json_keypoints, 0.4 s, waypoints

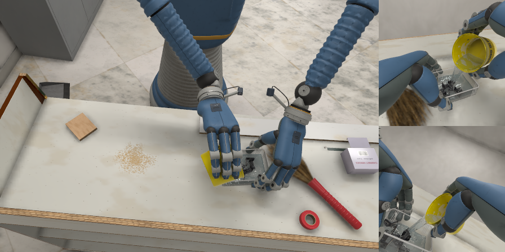R 907 212 140, 74 21 -64, 63 13 77, 115, tips 26 -3 198, 37 138 200, 7 137 199, -22 135 194. L 854 326 39, 16 -43 -89, -98 -19 -9, 115, tips 26 -1 199, 37 -142 200, 7 -141 199, -22 -140 193. Camera 1263 98 936, -52 -3 -86, -14 99 5
{"right": {"points": [818.8, 186.8, 217.1, 864.9, 203.1, 88.3, 949.9, 220.5, 191.6], "thumb": [26.4, -3.1, 198.3], "index": [36.5, 138.3, 199.8], "middle": [6.9, 137.0, 199.5], "ring": [-22.0, 135.5, 193.8]}, "left": {"points": [834.5, 377.9, 145.6, 788.1, 313.3, 33.3, 919.8, 339.2, 44.8], "thumb": [26.0, -0.6, 198.6], "index": [37.0, -141.5, 199.8], "middle": [7.1, -140.9, 199.4], "ring": [-21.8, -139.7, 193.4]}}

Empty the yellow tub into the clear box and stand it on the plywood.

{"right": {"points": [809.5, 202.8, 216.8, 868.3, 206.8, 96.2, 937.2, 234.7, 190.6], "thumb": [25.8, 17.1, 200.6], "index": [36.7, 124.3, 199.6], "middle": [7.3, 129.1, 198.4], "ring": [-21.8, 131.3, 193.7]}, "left": {"points": [834.3, 377.8, 145.4, 795.4, 314.6, 33.6, 912.6, 337.8, 44.1], "thumb": [24.9, -22.6, 199.7], "index": [37.0, -130.3, 199.9], "middle": [7.3, -134.5, 198.5], "ring": [-21.7, -136.1, 193.5]}}
